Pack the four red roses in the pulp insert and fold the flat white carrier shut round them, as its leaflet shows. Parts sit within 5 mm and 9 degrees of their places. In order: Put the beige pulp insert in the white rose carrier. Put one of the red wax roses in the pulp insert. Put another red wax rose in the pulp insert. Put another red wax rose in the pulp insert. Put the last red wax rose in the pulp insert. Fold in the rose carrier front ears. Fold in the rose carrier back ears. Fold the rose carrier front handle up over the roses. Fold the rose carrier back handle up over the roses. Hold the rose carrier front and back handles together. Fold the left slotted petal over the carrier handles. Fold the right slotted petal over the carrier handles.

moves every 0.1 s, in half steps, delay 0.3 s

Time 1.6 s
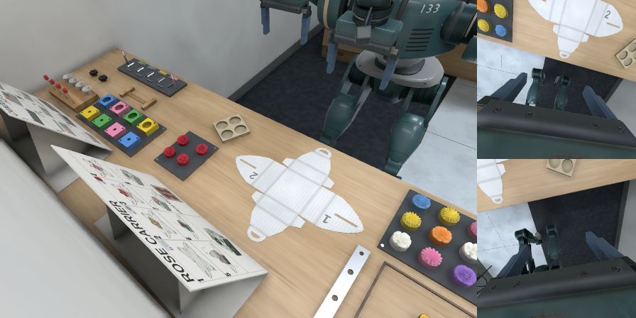C549 R522610451500600500421500561110e506567522 L555605392499600501421499562110e629563381

hold
B504500500
B514499499
B528499497
B541498495
B551497494
B557497494
B560497494
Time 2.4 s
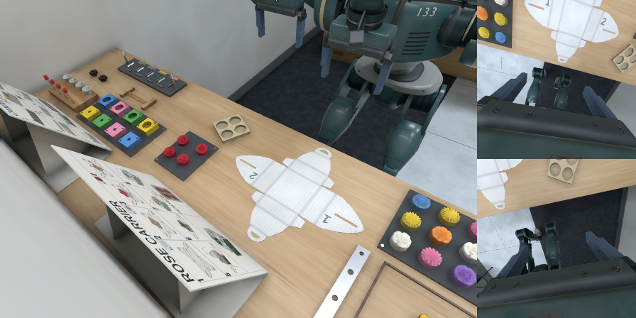C549 R517610445500600500421500562110e503567518 L549605386499600500422499562110e625563377

B559497494
B555498495
B547498495
B536498496
B523499497
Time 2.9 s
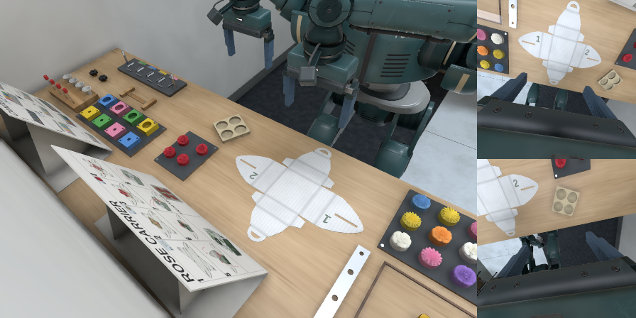C549 R495610424500600500423500564110e483567498 L526605363499600501423499564110e602563354

B510500499
hold
hold
hold
hold
